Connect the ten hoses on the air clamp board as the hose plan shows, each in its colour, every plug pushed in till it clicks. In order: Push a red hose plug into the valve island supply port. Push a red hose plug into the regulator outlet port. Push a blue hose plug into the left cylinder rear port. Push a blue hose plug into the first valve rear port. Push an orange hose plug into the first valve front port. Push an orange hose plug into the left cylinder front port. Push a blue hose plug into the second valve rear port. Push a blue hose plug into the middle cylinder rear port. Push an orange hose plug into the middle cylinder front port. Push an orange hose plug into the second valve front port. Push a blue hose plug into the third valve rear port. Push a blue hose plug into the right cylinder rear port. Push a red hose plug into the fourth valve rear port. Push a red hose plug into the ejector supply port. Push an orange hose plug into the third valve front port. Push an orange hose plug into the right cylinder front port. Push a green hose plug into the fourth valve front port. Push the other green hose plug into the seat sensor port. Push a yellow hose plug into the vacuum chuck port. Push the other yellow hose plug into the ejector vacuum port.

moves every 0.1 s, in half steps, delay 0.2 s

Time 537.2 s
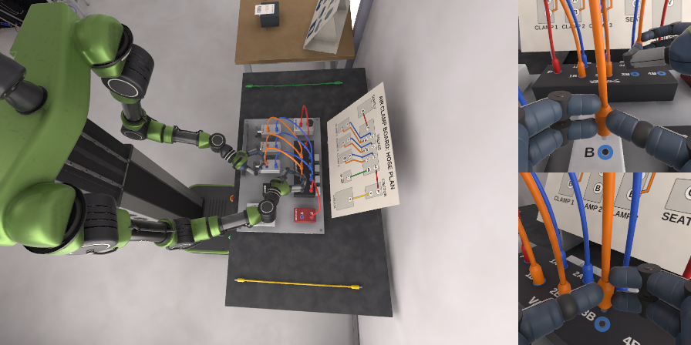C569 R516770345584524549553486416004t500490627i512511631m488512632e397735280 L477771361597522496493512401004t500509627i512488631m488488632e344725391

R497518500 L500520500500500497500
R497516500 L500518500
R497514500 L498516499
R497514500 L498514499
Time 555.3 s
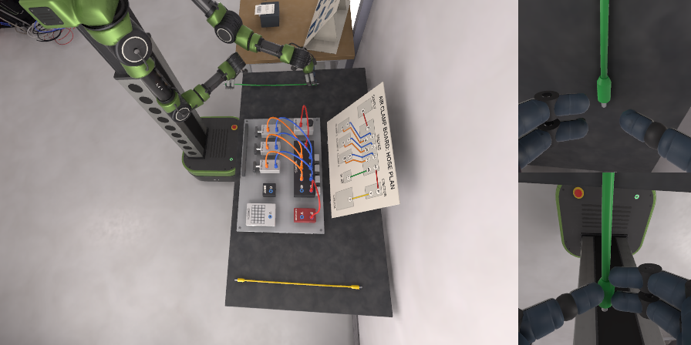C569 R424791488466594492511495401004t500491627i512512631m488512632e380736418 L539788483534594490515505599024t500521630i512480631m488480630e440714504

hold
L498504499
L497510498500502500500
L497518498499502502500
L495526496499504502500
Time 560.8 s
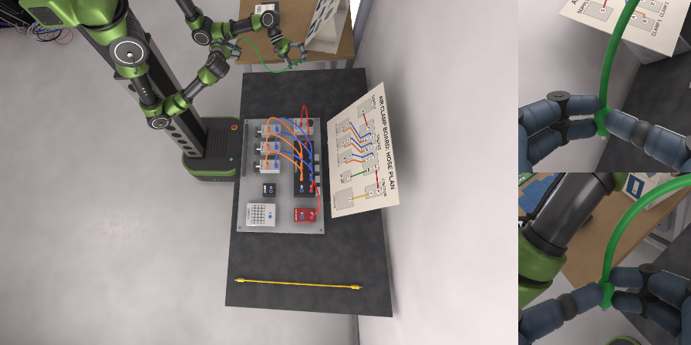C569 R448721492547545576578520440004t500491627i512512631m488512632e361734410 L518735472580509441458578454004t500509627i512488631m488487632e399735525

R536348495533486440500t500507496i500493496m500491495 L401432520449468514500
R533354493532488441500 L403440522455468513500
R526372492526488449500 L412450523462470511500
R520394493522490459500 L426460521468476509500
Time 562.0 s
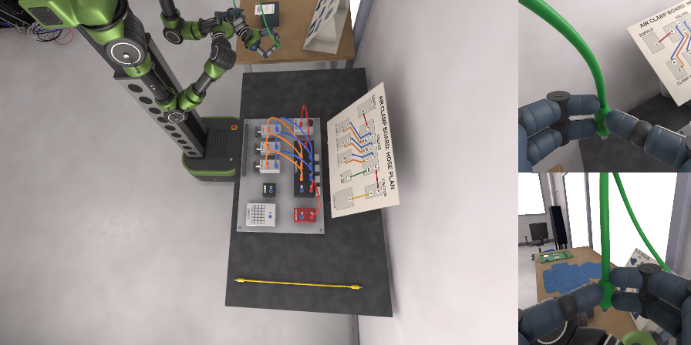C569 R457685490548500588587494452004t500491627i512512631m488512632e378736417 L495720478593499463468548418004t500509627i512488631m488487632e367734531

hold
B500495500
B501487500
B502478500
B503471500
R498498489 L498498489 B503463500
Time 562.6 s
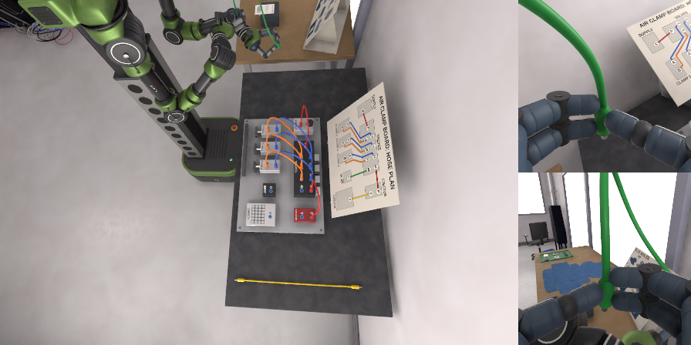C569 R457685487548500588587494452004t500491627i512512631m488512632e378736412 L495720475593499463468548418004t500509627i512488631m488487632e367734527

B504456500
B504449500
B504444500
B505439500
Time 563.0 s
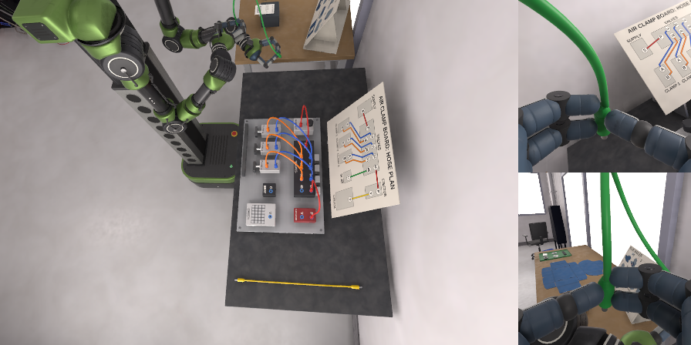C569 R457685471548500588587494452004t500491627i512512631m488512632e379736395 L496720459593499463468548418004t500509627i512488631m488487632e368734509

B506435500
B506431500
B505429500
B506427499
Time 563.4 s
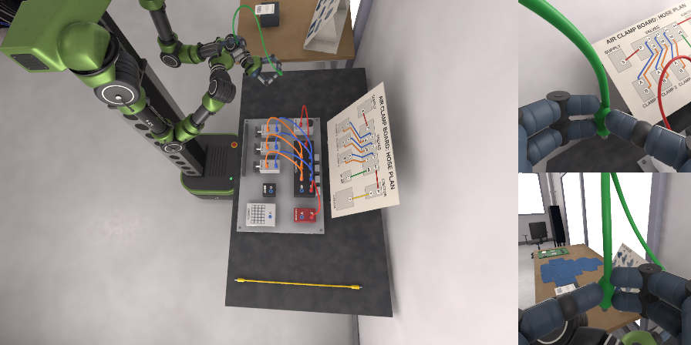C569 R458685442548500588587494452004t500491627i512512631m488512632e380736369 L496720430593499463468548418004t500509627i512488631m488487632e369734483

B506426499
B506426500
B506427500
B506429500
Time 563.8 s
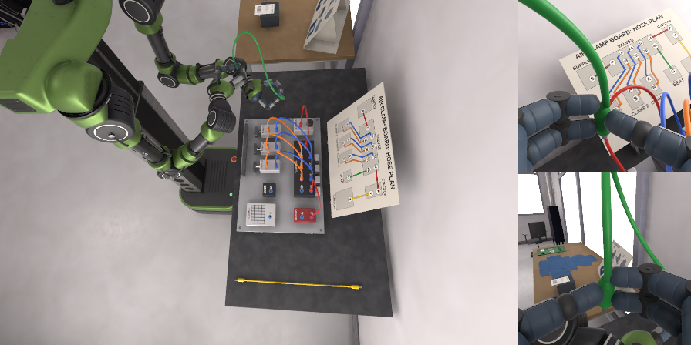C569 R459685415548500587587494452004t500491627i512512631m488512632e380736338 L497720403593499463468548419004t500509627i512488631m488487632e369734453

B506432500
B505435500
B505440500
B504445500
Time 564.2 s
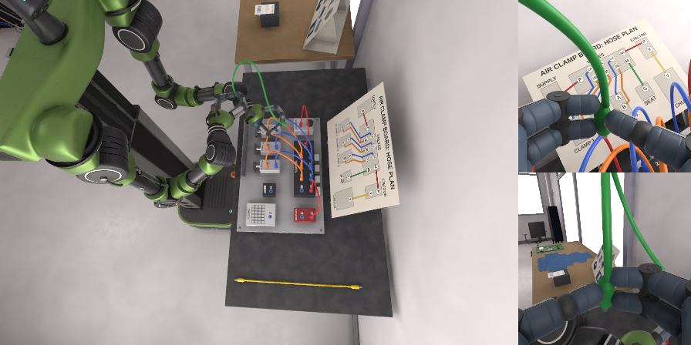C569 R459685386548500588587494452004t500491627i512512631m488512632e381736310 L498720374593500463468548419004t500509627i512488631m488487632e370734424

B504451500
B504457500
B503465500
B502472500
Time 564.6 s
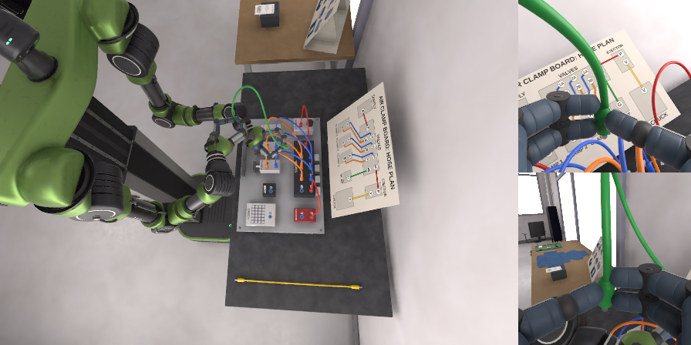C569 R460685364548500588587494452004t500491627i512512631m488512632e381736289 L498720352593499463468548419004t500509627i512488631m488487632e371734403

B502480500
B501488500
hold
hold
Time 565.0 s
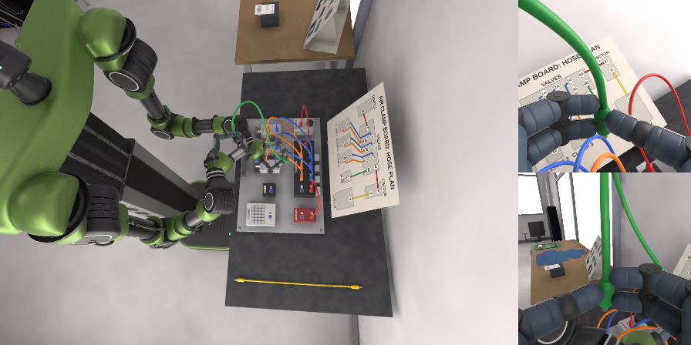C569 R460685353548500588587494452004t500491627i512512631m488512632e382736280 L499720340593500463468548419004t500509627i512488631m488487632e371734394

hold
hold
hold
hold
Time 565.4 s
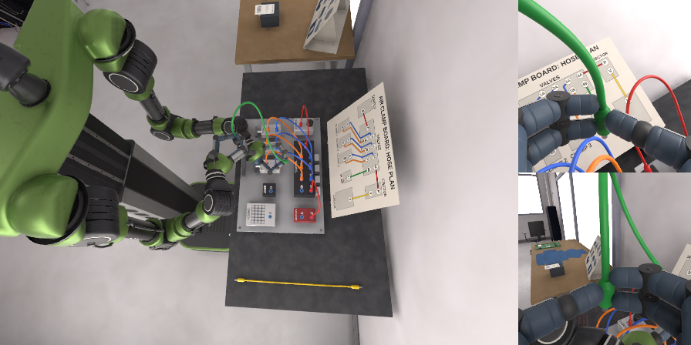C569 R460685354548500588587494452004t500491627i512512631m488512632e382736280 L498720341593499463468548418004t500509627i512488631m488487632e371734394

hold
hold
hold
R506512499495504506500 L500512480497502500500
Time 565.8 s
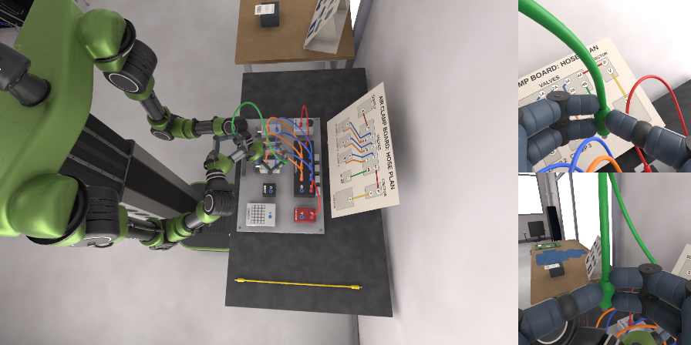C569 R460685353548500587587494452004t500491627i512512631m488512632e382736280 L498720341593499463468548419004t500509627i512488631m488487632e371734394

R517526498490508513500 L502528454496504499500
R530546493486514522500 L504550422493506500500
R543562490482518527500 L501568400490508500500
R551576486479522531500 L493584384490508500500
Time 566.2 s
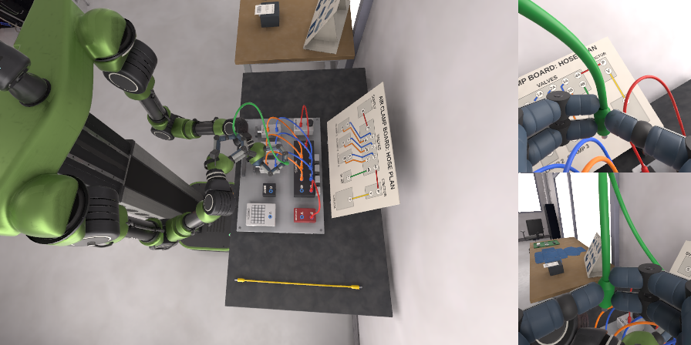C569 R462687353550504586586496450004t500491627i512512631m488512632e382736280 L499723337592499462467547418004t500509627i512488631m488487632e373735395

R559586482476524535500 L483596377490508503500t500492495i500509496m500510494
R563596477476526535500 L469606376492506504500t500490494i500510495m500511493
R569602472476528535500t500508495i500492495m500490494 L457612382494506505500t500489493i500511494m500512492
R574612466476528532500t500510494i500491495m500489493 L445618395497504508500
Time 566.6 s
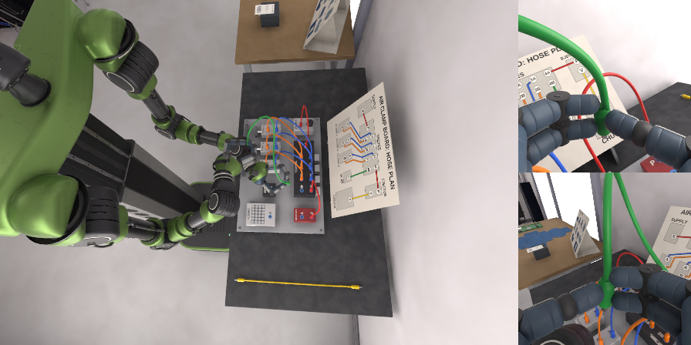C569 R471700351558523579580504440004t500491627i512512631m488512632e383736280 L498736319591497459464542417004t500509627i512488631m488487632e378735396

R581620464477528530500t500511493i500490494m500488492 L437622411498502509500
R586626460477524523500 L435618437500498513500
R587630458479520517500m500488493 L437610464499496514500
R588634457481514508500 L446596499499494517500
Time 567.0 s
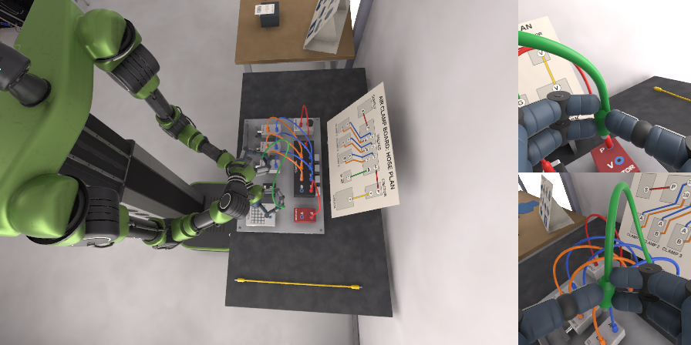C569 R483718345562543565569509428004t500491627i512512631m488512632e386736281 L491755303591499457461539416004t500509627i512488631m488487632e382736396

R587634458486508499500 L455582529497492520500
R589636460490500487500 L468562561495490524500
R585634462494494478500 L479544587491488528500t500491494i500509495m500511493
R576626463499488469500 L489520607488486529500t500493496i500507496m500509494
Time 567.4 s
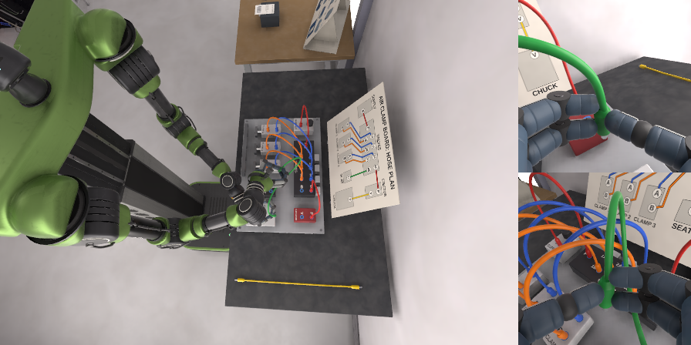C569 R500743338565551556564504423004t500491627i512512631m488512632e391736281 L482771303592509462461533414004t500509627i512488631m488487632e380735399

R565612467504488462500 L494502616484484528500
R549592472506488462500 L495488609485486523500
R535572477508492463500 L494484594487488517500
R521554483506494472500 L494490571489492512500
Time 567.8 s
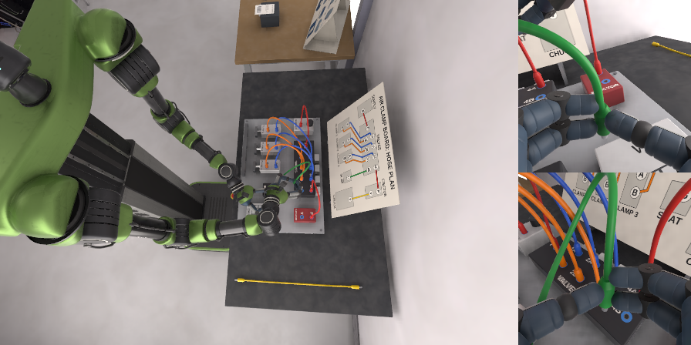C569 R510760333569540561568494427004t500491627i512512631m488512632e398735281 L481774319592520467463522410004t500509627i512488631m488487632e370733404

R510542487505496481500 L495498549492494507500
R502526494501498488500t500509495i500491495m500489494
Rt500507496i500493496m500491494 L497502513
L499500504498498499500
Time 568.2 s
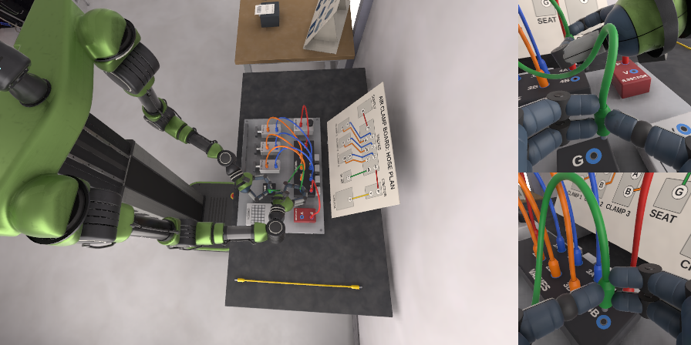C569 R514769331572527564569486429004t500491627i512512631m488512632e402734280 L480773330592524469465514407004t500509627i512488631m488487632e363731405

hold
hold
hold
hold
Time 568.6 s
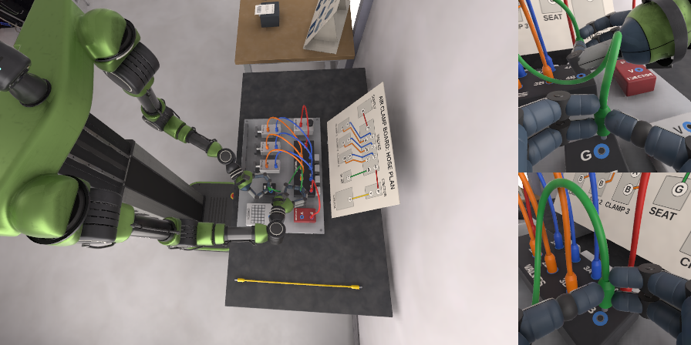C569 R514770330572526564569485429004t500491627i512512631m488512632e402734280 L480773331592524470466513407004t500509627i512488631m488487632e363731405

R499504502 L500502500
R500508503502498501500 L499508502502500501500
R501514506 L500514503
R502518507503498502500 L502518504502500504500
R501518508503500502500 L502518504
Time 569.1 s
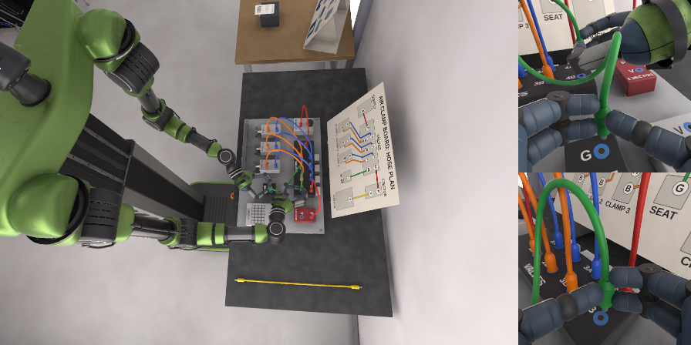C569 R515770331572526565569485429004t500491627i512512631m488512632e403734280 L480774331592524470466513407004t500509627i512488631m488487632e363731405

R501518506 L502516504502498504500
R499514504 L500516503
R499514502 L499514502
R497512500 L497514500
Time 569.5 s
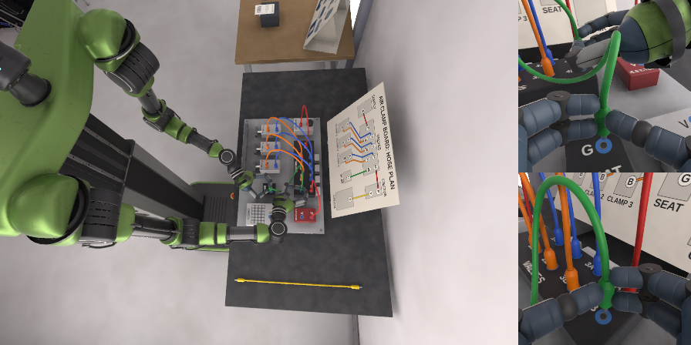C569 R515774332571526565569487429004t500491627i512512631m488512632e405733281 L481777332592526471467514407004t500509627i512488631m488487632e364732404

R497512500 L497512500
R497512500 L499512502
R497512500 L499512502
R498512499 L500512500
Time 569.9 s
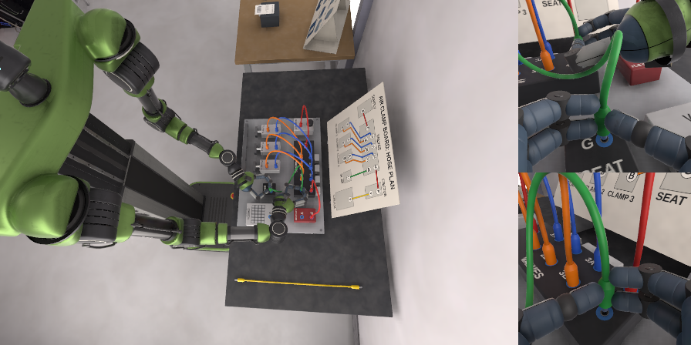C569 R515776332571526565569487429004t500491627i512512631m488512632e405733281 L481779332592527471467514407004t500509627i512488631m488487632e364732404

R497514500 L500512500
R497516500 L499514502t500491495i500508495m500510494
R497518500t500509495i500491495m500489494 L499516502t500490494i500509495m500511493
R498516499t500510494i500490494m500488493 L499518502t500489493i500510494m500512493
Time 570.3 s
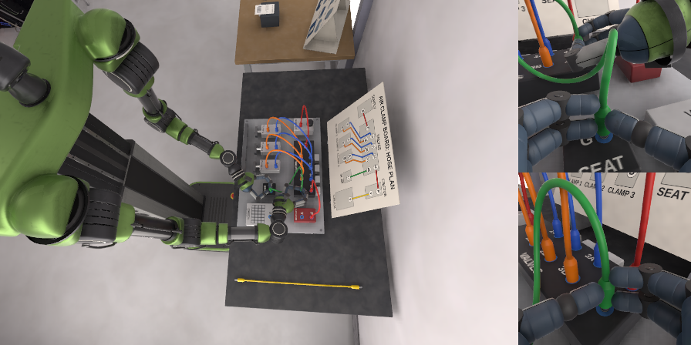C569 R515777332571526565569487429004t500491627i512512631m488512632e406733281 L481781332592527471467514407004t500509627i512488631m488487632e365732403

R498520499 L499520502
R498522499 L499522502
R500524500 L500522503
hold
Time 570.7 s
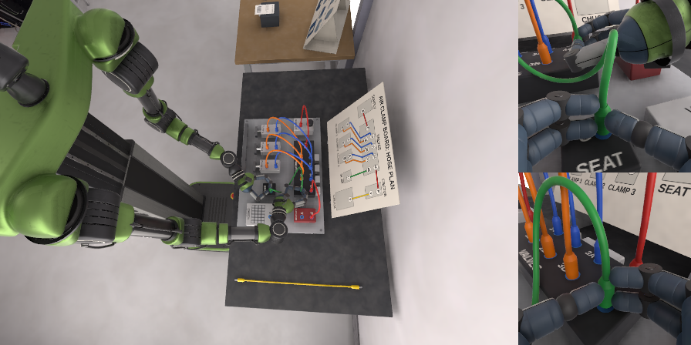C569 R515779332571525565569487429004t500491627i512512631m488512632e407733281 L480782332592526471467514407004t500509627i512488631m488487632e366732403

L499516502
hold
hold
hold
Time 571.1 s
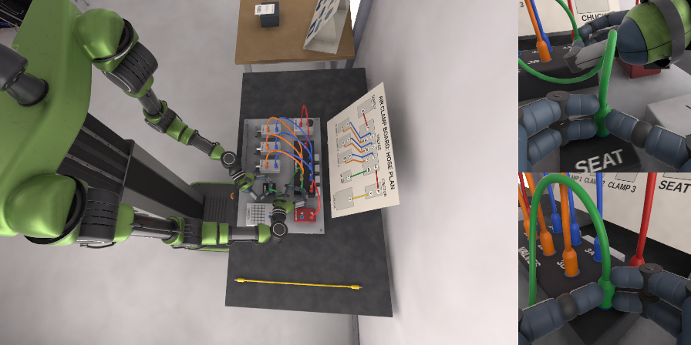C569 R515779332572525565569487429004t500491627i512512631m488512632e408732281 L481783332592526471467514407004t500508627i512487631m488487632e366732403

R499504502 L499504502
R499496502 L500496500
R499494502 L500494500
hold
hold
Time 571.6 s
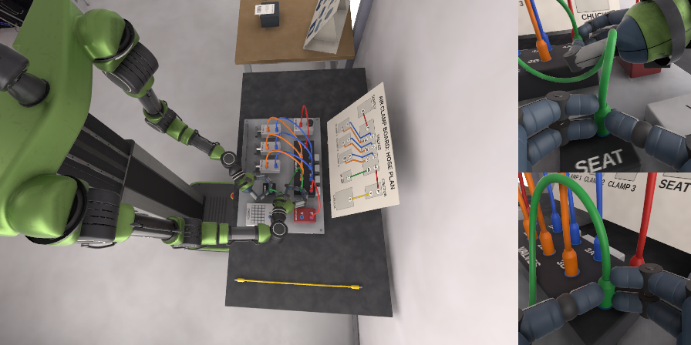C569 R515779332571526565569488429004t500491627i512512631m488512632e407733281 L481783332592527471467514407004t500508627i512487631m488487632e366732403

L498494499
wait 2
R499500502 L498500499
R499502502 L498504499t500490494
R499504502t500505497i500494496m500492495 Lt500495497i500506496m500508495
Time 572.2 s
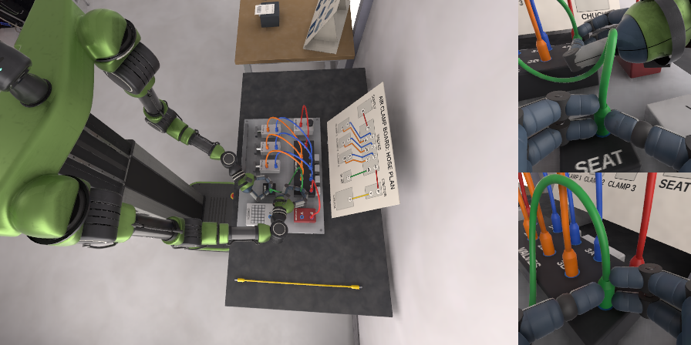C569 R515779332571526565569488429004t500491627i512512631m488512632e406733281 L481783332592527471467514407004t500508627i512488631m488487632e365732403

Rt500496500i500502498m500501497 Lt500505500i500499498m500500497
Rt500489503i500507500m500507499 Lt500512503i500493500m500494499
Rt500488503i500508500m500508499 Lt500513503i500493500m500493499
Rt500489503i500507501 Li500494500m500493500
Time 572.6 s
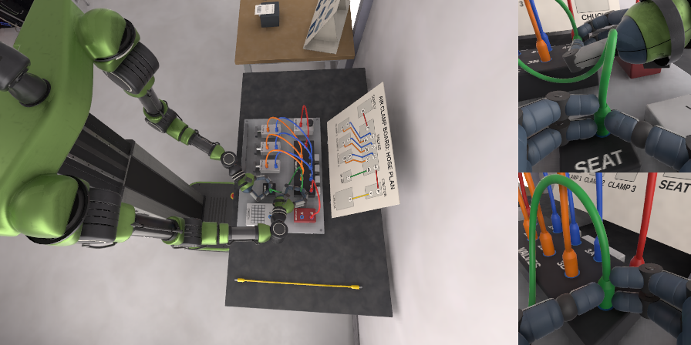C569 R515779332571526565569487429007t500489627i512514630m488513630e407733281 L481783331592527471467514407007t500511627i512486630m488487631e366732403

Rt500493501i500503500 Lt500503501i500497500m500497500
Rt500495500 Li500499500
R494498495i500499500 L494498501
R484494478496498495500t500499500 L479492504498502503500
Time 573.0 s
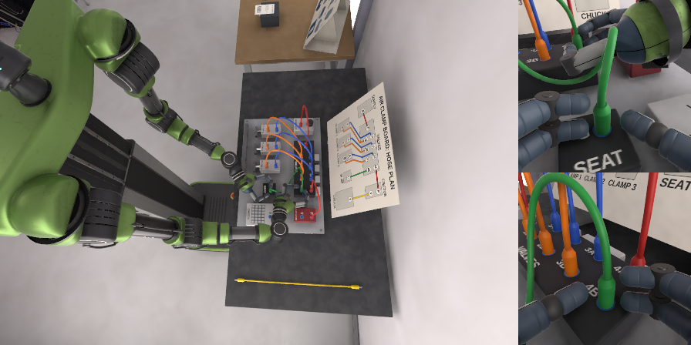C569 R515780332571526565569487429027t500476630i512520630m488520630e407733281 L481783331592527471467514407024t500521630i512480630m488480631e366732403

R474488455492496491500t500501500 L461482508497504508500
R465484428480492480500t500502500 L444468508495506514500
R460482411468488473500t500503500 L438458505493508520500
R460484401457484467500 L438452503492508527500
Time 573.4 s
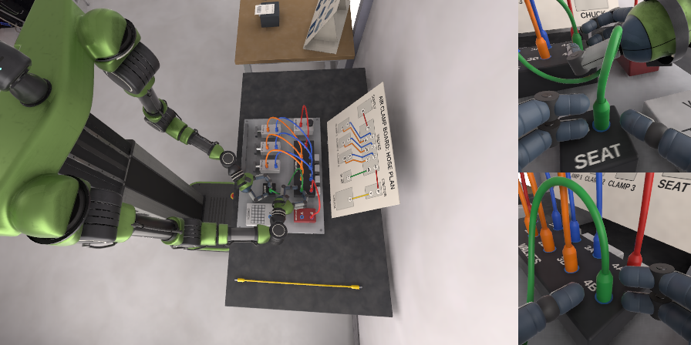C569 R513779327571526565570482431027t500476630i512520630m488520630e403734280 L476781332590530469465511407024t500521630i512480630m488480631e362731405

R462488401450480467500t500502500 L443452502495508534500
R467494405446476469500 L446458504499506537500
R470498411442474471500t500501500 L451464508504504541500
R474500419441472475500t500501500 L456472514507500543500
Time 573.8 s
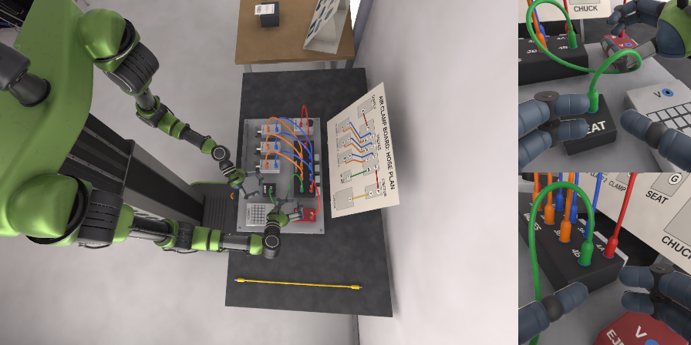C569 R507777313570528566570457443024t500478630i512520630m488520630e397735278 L468775332584540465460503408024t500521630i512480630m488480631e355728409

R479502429439470481500 L460478520510496546500
R487502442438468485500 L462482524512492547500
R494502455437466490500 L463486525515490547500
R504498478440466492500 L469490521515490547500
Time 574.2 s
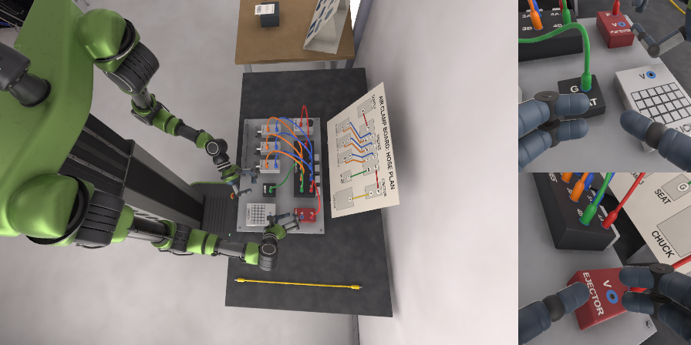C569 R503777300564540565570434472023t500479630i512520630m488520630e396735277 L461771334572560466460497408024t500521630i512480630m488480631e352726410

R514494498444466495500t500499500 L472494517514492544500
R521490521452470496500 L478498506514494538500
R525488534461476495500 L483500499511498528500
R519490532474484498500 L488500496508500519500
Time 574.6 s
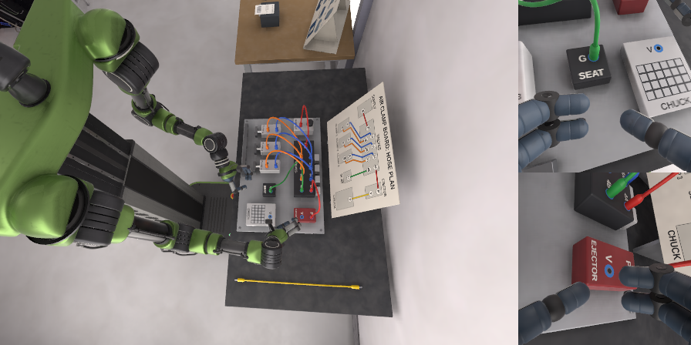C569 R504778297555558561568427508024t500479630i512520630m488520630e401734278 L455770338556579475465495406024t500521630i512480630m488480631e354728408

hold
hold
L497498500
hold
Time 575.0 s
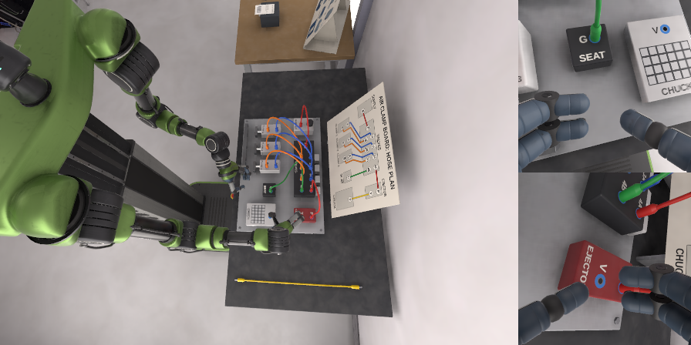C569 R507777301550566556566429524024t500479630i512520630m488520630e404733279 L454771338548585479466495406024t500521630i512480630m488480631e357729408

hold
B500498500
B501491500
B501480500
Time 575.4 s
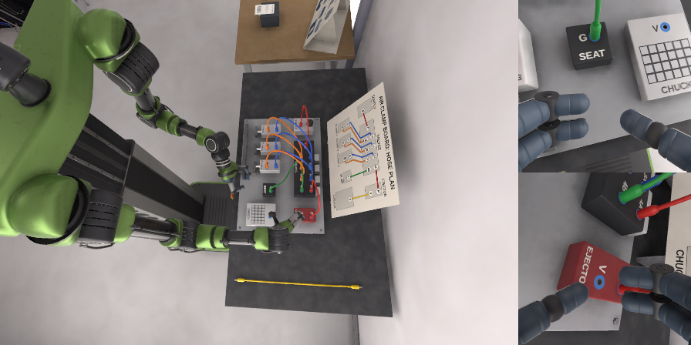C569 R507777301550566556566429525024t500479630i512520630m488520630e404733279 L453770338548585479466495406024t500521630i512480630m488480631e357729407

L498500496500500500500 B502469500
B503459500
B504450500
B504442500
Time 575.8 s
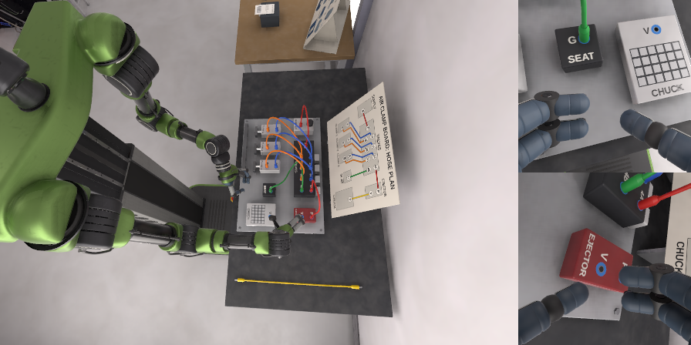C569 R507776290550566556566429525024t500479630i512520630m488520630e404733267 L454770327547585478466495406024t500521630i512480630m488480631e357729396

B504437500
B504433500
B504431500
B505430500
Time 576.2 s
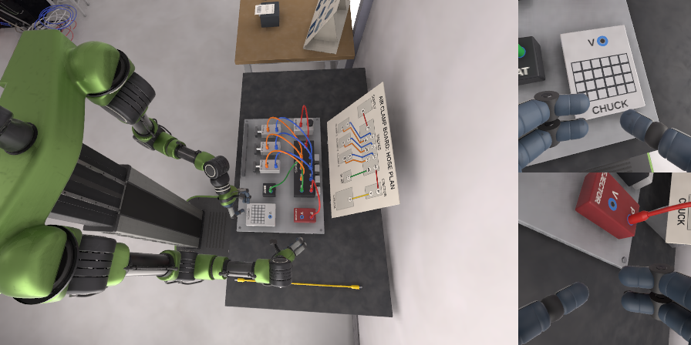C569 R507777268550566556566429525024t500479630i512520630m488520630e405733242 L454771305547585478466495406024t500521630i512480630m488480631e357729371

B505432500
B504435500
B504440500
B504446500
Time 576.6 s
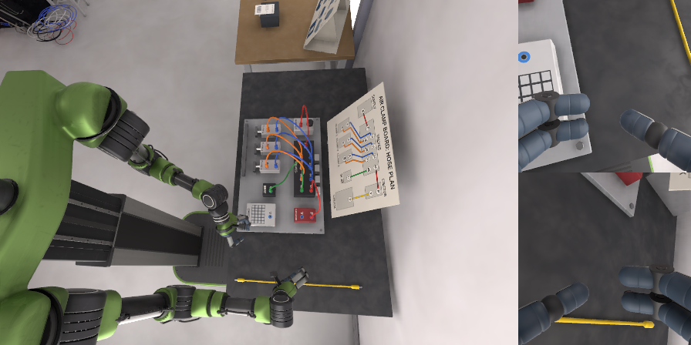C569 R507777236550566557566429524024t500479630i512520630m488520630e405733214 L454771273547585479466495406024t500521630i512480630m488480631e358729343

B503454500
B502464500
B502474500
B501485500
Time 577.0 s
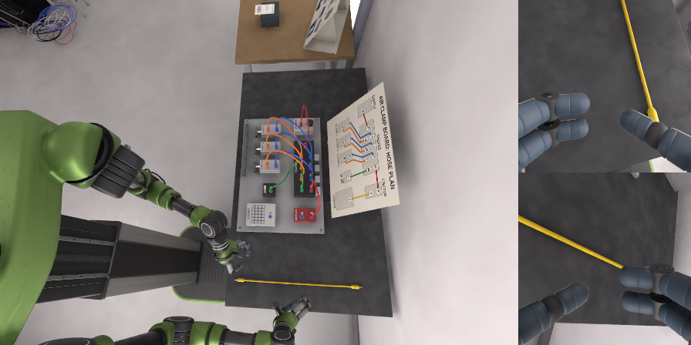C569 R507777218550565557566429524024t500479630i512520630m488520630e405733194 L454771254547585479466495406024t500521630i512480630m488480631e358729323

hold
hold
hold
hold
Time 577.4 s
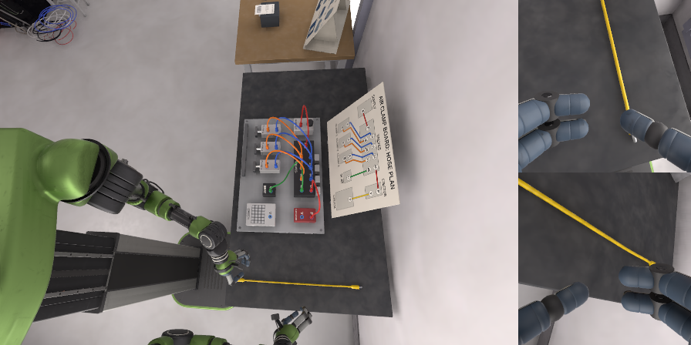C569 R507777212550565557566429524024t500479630i512520630m488520630e405733191 L454771249547585479466495406024t500521630i512480630m488480631e358729319

hold
R502498501493494500500 L496498495504500505500
R507496508482486497500 L492496497506498512500
R517498513472478494500 L490498497509496522500
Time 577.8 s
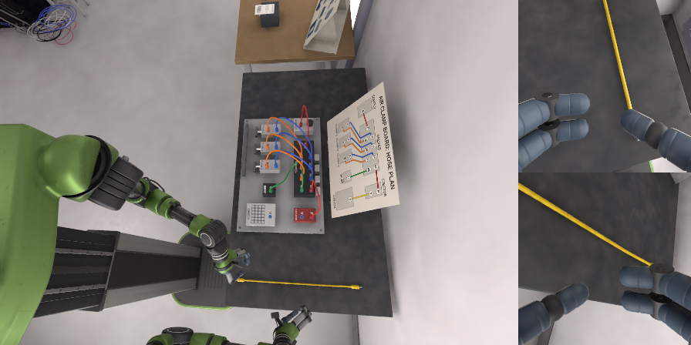C569 R507777213550566556566429525024t500479630i512520630m488520630e405733191 L454771250547586479466495406024t500521630i512480630m488480631e358729319

R532502514462472491500 L488504496510494530500
R547510514454468490500 L488516489512494537500
R560516511450466490500 L488524483514492541500
R570520508447464490500 L489530479516492545500
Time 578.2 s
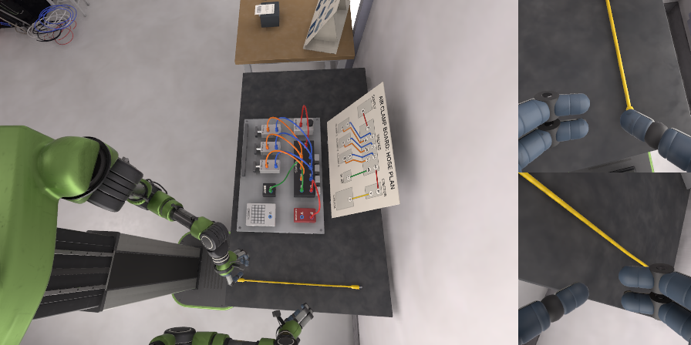C569 R510777215546572552559432543024t500479630i512520630m488520630e411732193 L453771249537591483469495405024t500521630i512480630m488480631e364731317

R574520509447462490500 L488532476515490547500
R577516508446460492500 L488532476516490548500
R577514511446458492500 L489532474516490545500
R574512511448458493500 L492530474517492543500
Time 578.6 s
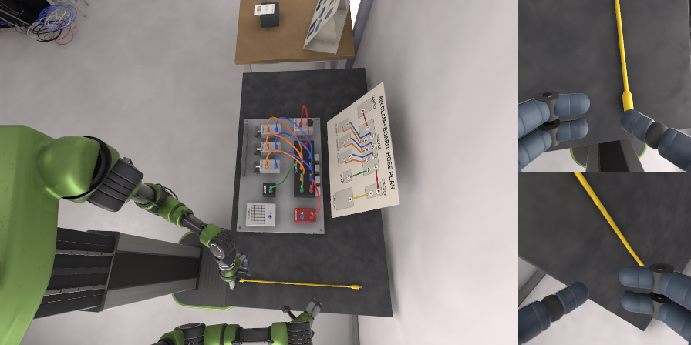C569 R523781216540584537542447574024t500479630i512520630m488520630e422727197 L450777246512599493475496403024t500521630i512480630m488480631e375735311

R573512513448456493500 L492528474517492543500
R569510515449456494500 L493526472516492542500
R565510517452456496500 L493524472517490541500
R554510518460458497500 L494522475515492534500
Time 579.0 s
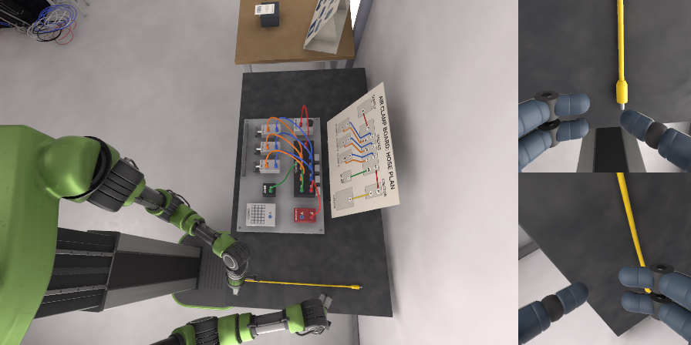C569 R535784217536591521520470593024t500479630i512520630m488520630e434720203 L449782242488599503480500402024t500521630i512480630m488480631e386736304

R542510517466464499500 L495522481513494530500
R529514515474472498500 L495522486509496522500
R517516511481480498500 L496524492506496515500
R508514506 L496518495
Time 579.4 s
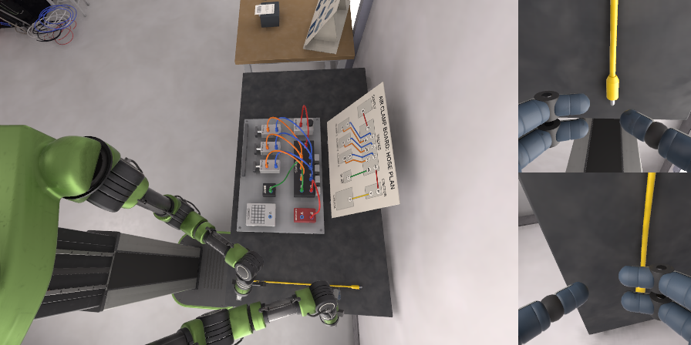C569 R543785219534593510501488599024t500479630i512520630m488520630e443712209 L448785239472596508484504401024t500521630i512480630m488480631e395736298

hold
hold
hold
hold
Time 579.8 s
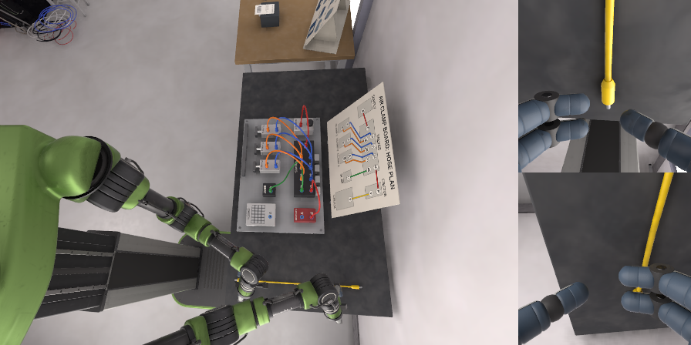C569 R545788220534594507494495600024t500479630i512520630m488520630e445710211 L447788238467594510485505401024t500521630i512480630m488480631e396736297

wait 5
L497504500
L497512500
L497520500500502500500
L496526499
